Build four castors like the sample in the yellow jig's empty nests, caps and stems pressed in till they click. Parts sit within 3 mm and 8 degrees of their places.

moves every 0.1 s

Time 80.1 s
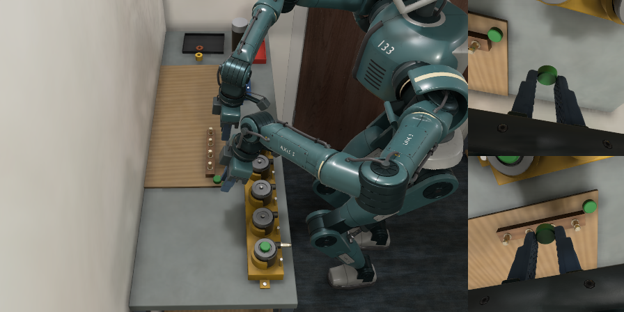C549 R497733473487599499502500400023e534664541 L498733429467594498502498400022e568667381

B457534499
B459532500
B464528500
B471523500
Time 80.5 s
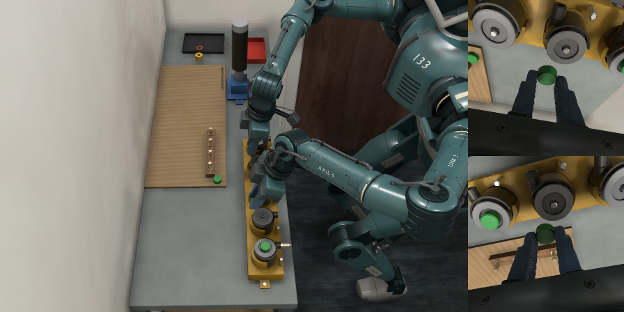C549 R514733461486599500502500400023e552664528 L515733417466594498502499400022e585667368

B479516500
B489508500
hold
hold
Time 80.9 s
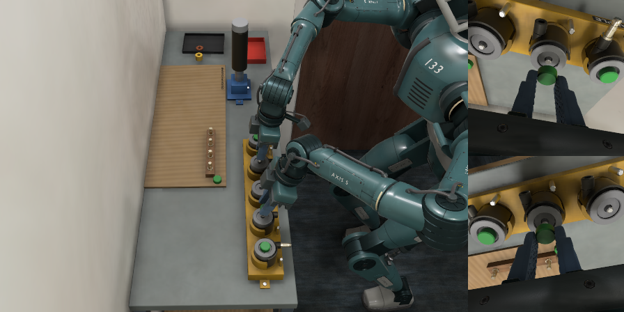C549 R518733458487599500501500400023e558664524 L519733414467594498501499400022e591667363

hold
hold
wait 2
R500503499 L500503499
R499506499 L500507498
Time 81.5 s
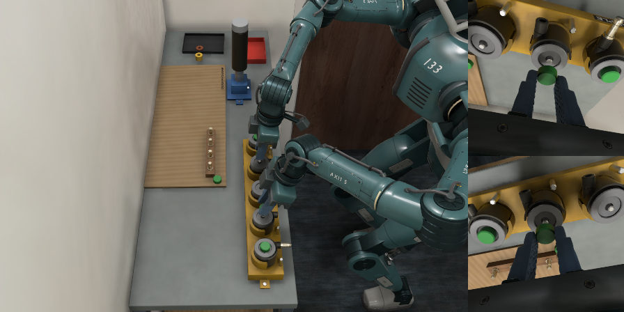C549 R518733458487599500501500400023e558664524 L519734414467594498501498400022e591667364

R499509499 L500509498
R500509500 L500509500
R500506500
R500502500 L500502500
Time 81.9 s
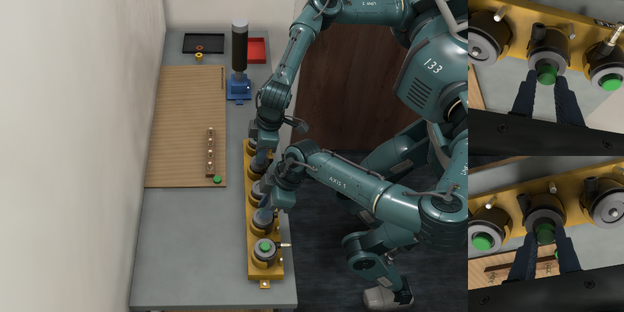C549 R518736458487599500501500400023e557666524 L519737413467594498502498400022e591668364

L500500500
hold
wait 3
R499500501
hold
